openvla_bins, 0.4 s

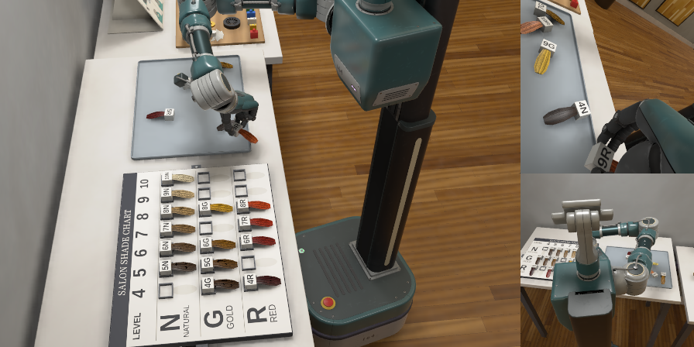R -62 -118 1472, 1 68 73, 53 -62 58, 23, tips 15 29 124, 23 67 125, 6 66 125, -10 42 56, -22 42 51. Base. Camera 1070, 0 -69 -73

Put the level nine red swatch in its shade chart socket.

134 184 76 128 74 71 23 128 128 128 128 128 128 128 128 128 128 128 128 128 128 128 128 128 128
